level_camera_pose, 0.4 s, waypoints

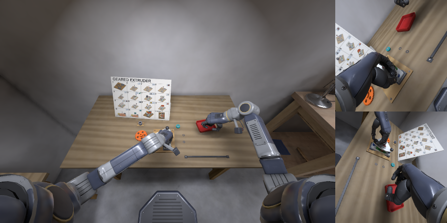R 250 607 370, 0 100 0, -94 0 34, 11, tips 18 28 106, 17 66 107, 6 43 74, -10 40 66, -22 39 59. L 0 661 304, 1 100 0, -44 0 -90, 18, tips 14 -28 124, 23 -61 125, 7 -61 125, -10 -41 57, -22 -41 52. Base. Head 0 50. Camera 733, 0 77 64, 100 0 0
R563652342500600500406500534011t500500500i500500500m500500500r500500500l500500500 L500665326501600500456500410018t500500500i500500500m500500500r500500500l500500500 B500500500 E500500

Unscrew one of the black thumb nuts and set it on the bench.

L500666325500600499526499404003t503491497i499504499m500504499r500499499
